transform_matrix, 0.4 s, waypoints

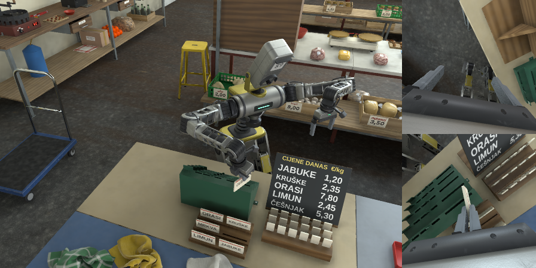R 454 -334 271, -10 31 -95, 95 30 0, 5. L 358 187 297, 0 0 -100, 0 -100 0, 110. Base. Camera 1273 -933 1235, -73 35 -59, 44 90 0
right matrix: -0.288 0.953 -0.097 0.454 0.900 0.304 0.312 -0.334 0.327 0.002 -0.945 0.271; gripper: 0.005
left matrix: 1.000 0.001 0.000 0.358 0.001 -1.000 0.000 0.187 0.000 0.000 -1.000 0.297; gripper: 0.110
base: 0.000 0.000 0.000

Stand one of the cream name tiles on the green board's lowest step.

right matrix: -0.847 0.437 -0.304 0.380 0.413 0.899 0.142 -0.275 0.335 -0.006 -0.942 0.265; gripper: 0.000
left matrix: 1.000 0.001 0.000 0.358 0.001 -1.000 0.000 0.188 0.000 0.000 -1.000 0.297
